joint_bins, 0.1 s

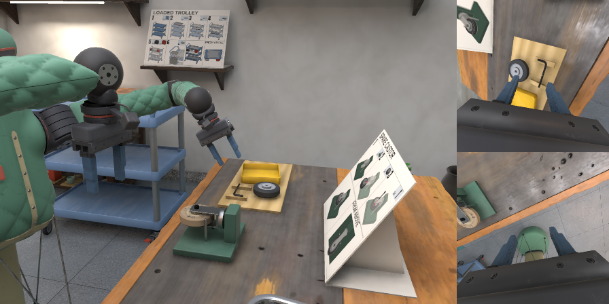R joints 119 39 -95 112 -65 94 -113, 653 -94 261, 0 0 -100, 8 -100 0, 66. L joints 127 82 -115 132 -105 83 -25, 622 454 141, 48 13 -87, -83 -24 -50, 56. Torso joints 445. Camera 1207 -605 557, -46 83 -31, 87 49 1

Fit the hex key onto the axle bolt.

124 121 127 123 124 125 124 114 126 129 126 129 124 125 128 80 128
